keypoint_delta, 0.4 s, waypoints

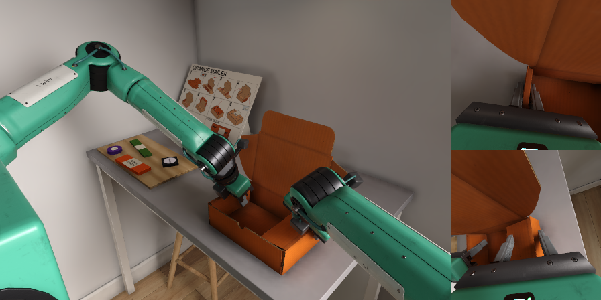R 174 459 548, 13 80 59, 64 39 -66, 53. L 30 501 709, 29 88 38, 68 9 -73, 13. Base. Camera 525, -1 44 90, 100 2 0

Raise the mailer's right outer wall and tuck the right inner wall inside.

R488506516527523473524496477 L500503499498499505504499498
